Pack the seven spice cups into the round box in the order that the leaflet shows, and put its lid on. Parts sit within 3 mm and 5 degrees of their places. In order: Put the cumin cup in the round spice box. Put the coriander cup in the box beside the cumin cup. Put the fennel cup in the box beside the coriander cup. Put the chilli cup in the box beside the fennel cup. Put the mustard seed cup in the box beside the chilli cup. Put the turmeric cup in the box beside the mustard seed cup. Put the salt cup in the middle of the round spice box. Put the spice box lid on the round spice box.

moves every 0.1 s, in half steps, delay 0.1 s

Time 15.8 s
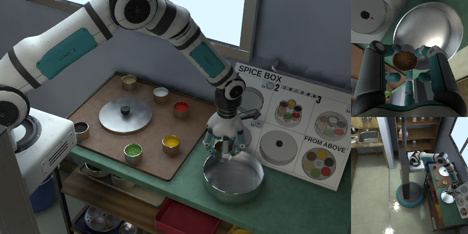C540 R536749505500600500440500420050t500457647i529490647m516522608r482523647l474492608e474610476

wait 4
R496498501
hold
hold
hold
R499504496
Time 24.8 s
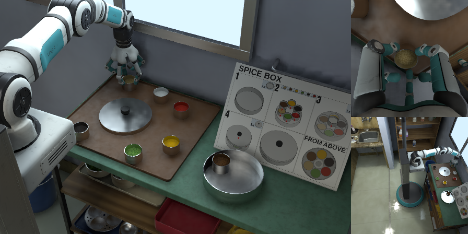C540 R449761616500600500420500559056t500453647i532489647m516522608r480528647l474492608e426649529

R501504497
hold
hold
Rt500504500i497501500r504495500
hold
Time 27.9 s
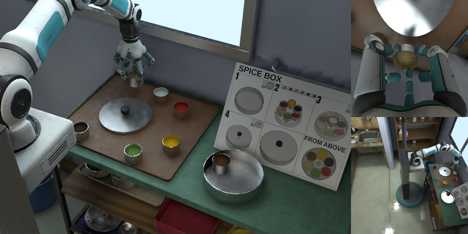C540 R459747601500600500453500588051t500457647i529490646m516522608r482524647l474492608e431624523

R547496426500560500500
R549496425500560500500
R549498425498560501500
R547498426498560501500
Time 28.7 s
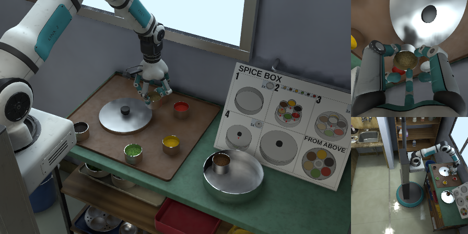C540 R480747570500600500543500590051t500457647i529490646m516522608r482524647l474492608e444609510

R547498426500560500500
R547498426498560501500
R547498426498560501500
R547498426500560500500
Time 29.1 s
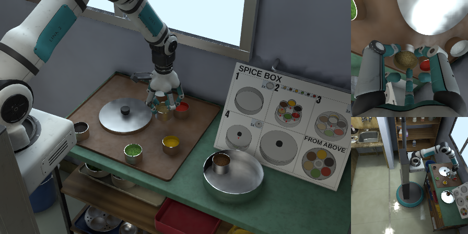C540 R490747554500600500579500561051t500457647i529490646m516522608r482524647l474492608e450606503

R546498427499560498500
R546498427499562498500
R548498428500562500500
R547498426500560500500
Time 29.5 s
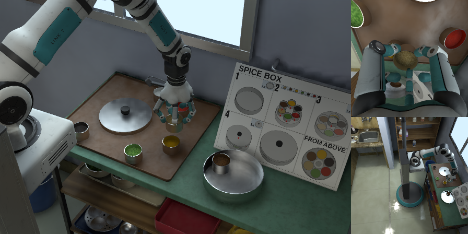C540 R501747538500600500598500519051t500457647i529490646m516522608r482524647l474492608e456603495

R546498427500560500500
R546498427499560498500
R546498427499560498500
R546498427500560500500
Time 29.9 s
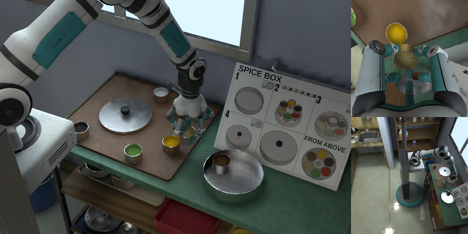C540 R511747523500600500596500473051t500457647i529490646m516522608r482524647l474492608e462602487

R546498427500562500500
R546498427500562500500
R546500427499560498500
R544502428499558498500
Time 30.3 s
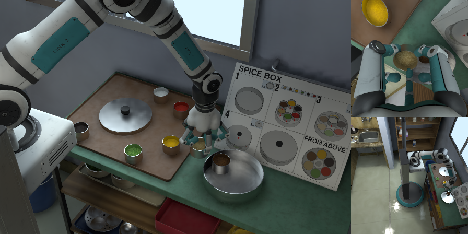C540 R522747507500600500573500432051t500457647i529490646m516522608r482524647l474492608e468602478

R541504435500554500500
R532506450500538500500
R520508465499520498500
R508506483499508498500
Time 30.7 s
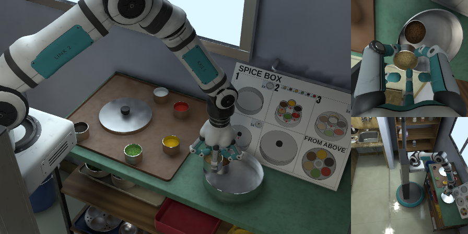C540 R531748493500600500542500409051t500457647i529490646m516522608r482524647l474492608e473605471

R501500494
hold
R497496499500500500500
hold
hold
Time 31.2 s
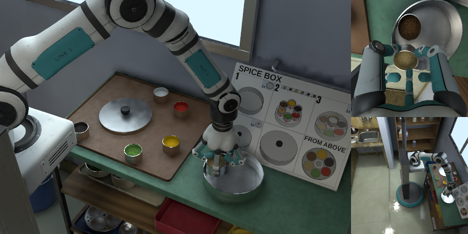C540 R532749491500600500539500408051t500457647i529490646m516522608r482524647l474492608e474606470

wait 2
R496498501
hold
R496498501
hold
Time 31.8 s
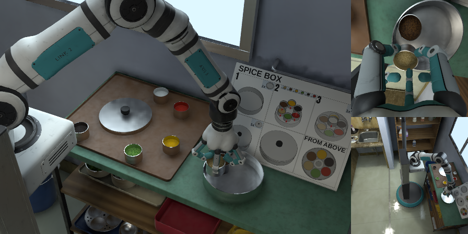C540 R532750492500600500539500408051t500457647i529490646m516522608r482524647l474492608e474606470

hold
hold
R498510497
R496524498
R497534499
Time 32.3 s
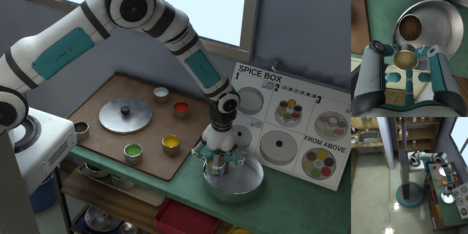C540 R532751491500600500539500408051t500457647i529490646m516522608r482524647l474492608e474606470

R496538501
R494536502
R495530503
R497522502
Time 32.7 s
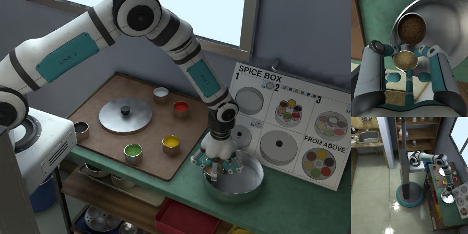C540 R531759492500600500539500408051t500457647i529490646m516522608r482524647l474492608e477612471

R496514501
hold
R497500499
hold
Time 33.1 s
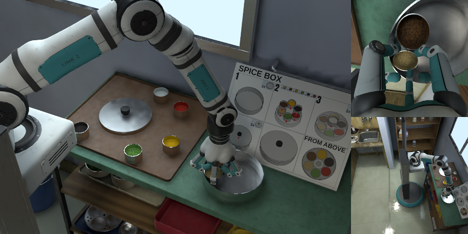C540 R531763492500600500539500408051t500457647i529490646m516522608r482524647l474492608e478615472

hold
Rt500501500i499500500r501500500
hold
Ri499500500
Rt500501500i499501500r501499499
hold
Rr500498499
Rt500499500i501500500r500501500
hold
Rr500501500
Rt500499500i501499500
Rt500499500r499501500
Rt500499500
Rt500499500
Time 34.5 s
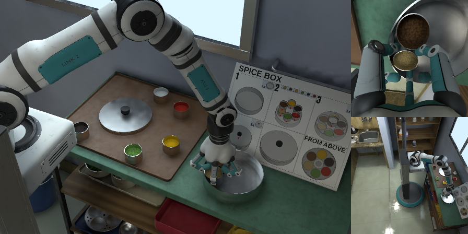C540 R531763492500600500539500408054t500454647i532490647m516522608r482526647l474492608e478615472

Rt500499500r498501500
Rt500499500
Rt500499500
Rt500499500
Rt500499500
hold
R496494498r498501501
R496476498r497502502
R493454500
R469442511500492500500r500501500
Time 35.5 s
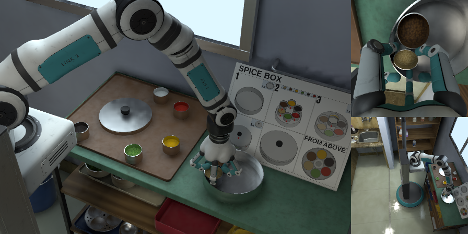C540 R531761492500600500539500408056t500452647i532489647m516522608r480527648l474492608e478613472

R439444523500482500500i501500500r501500499
R414460533500476500500r501500498
R400476537500476500500t500501500
R396490539500478500500
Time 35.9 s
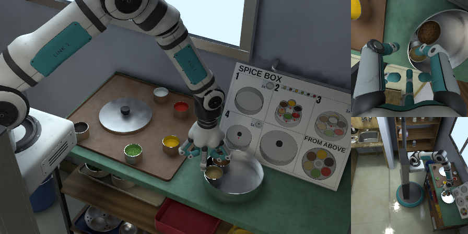C540 R519750497501600500549500413056t500452647i533489647m516522608r480527647l474492608e469601474

R396496539501476502500r499501500
R395498537501476502500
R395498537500478500500
R396500539500478500500
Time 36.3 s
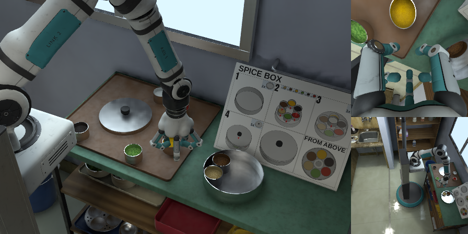C540 R497749505501600500564500423056t500453647i533489647m516522608r480528647l474492608e459594481

R398504538501476502500
R405510534501478502500
R416518529501480502500
R441524519501486502500
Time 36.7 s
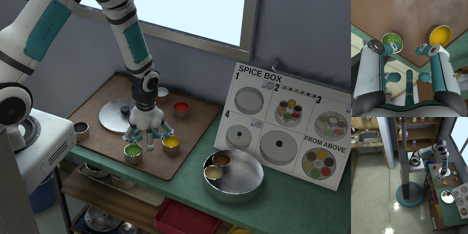C540 R475750514501600500576499435056t500453647i533489647m516522608r480528647l474492608e449592489

R467526512501492502500
R486516504
hold
hold
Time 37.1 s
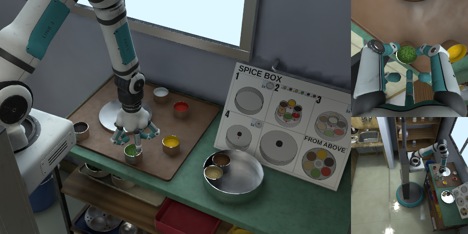C540 R466755517500600500581500441056t500453647i533489647m516522608r480528647l474492608e447595495

hold
hold
hold
hold
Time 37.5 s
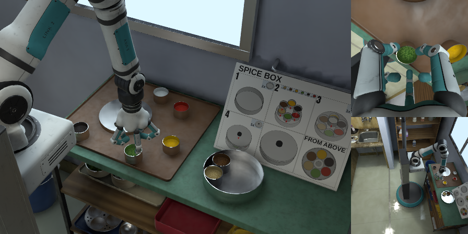C540 R466755517500600500580500441056t500453647i533489647m516522608r480528647l474492608e447595495

R503500498
hold
hold
hold
R501510497
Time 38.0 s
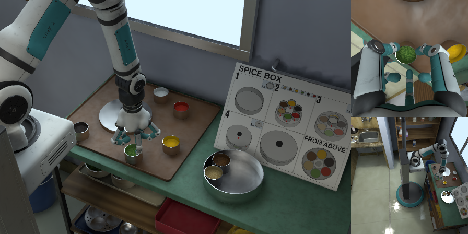C540 R466755517500600500581500441056t500453647i533489647m516522608r480528647l474492608e447595495

R503522498
R503528498
R502524499
R499518498
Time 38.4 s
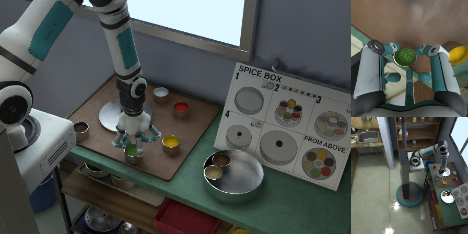C540 R467759517500600500580500441056t500453647i533489647m516522608r480528647l474492608e450598497

R499512498
hold
hold
hold
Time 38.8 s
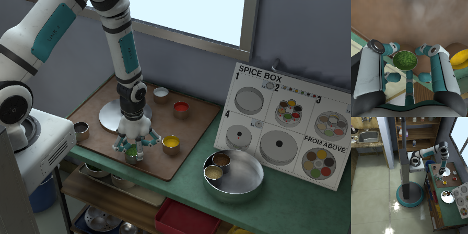C540 R467763517500600500580500441056t500453647i533489647m516522608r480528647l474492608e451601498

hold
Rt500504500i496501500r504495500
hold
hold
hold
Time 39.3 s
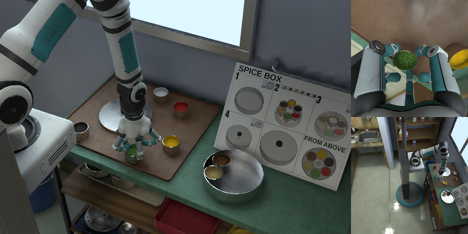C540 R467762517500600500580500441052t500456647i530490647m516522608r482525647l474492608e451601498

Rt500502499i499501499r502496499
Rt500503499i498501498r503495498
Rt500504499i497501498r504493497
Rt500504499i497501498r504492497
Rt500505499r505491496
Ri496501499
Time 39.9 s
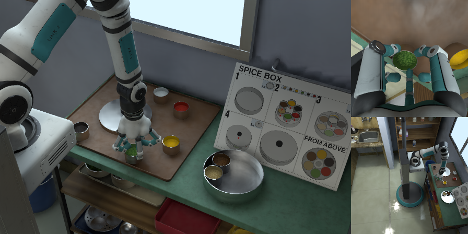C540 R467762517500600500580500441051t500457647i529490646m516522608r483524647l474492608e451601498

hold
hold
R499490498
R499480498
R501464497
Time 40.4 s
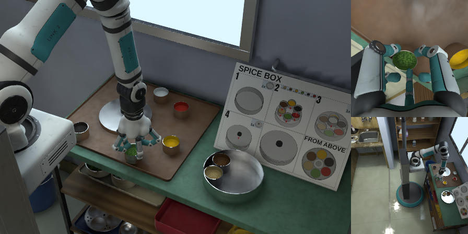C540 R467762517500600500580500441050t500457647i529490646m516522608r483523647l474492608e450600498

R501452497
R499450498
R499458498
R499476498
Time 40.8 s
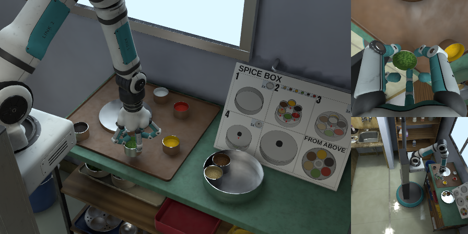C540 R467753517500600501580500441050t500457647i529490646m516522608r483523647l474492608e447593493

hold
R502498499
R502498499
R502496496
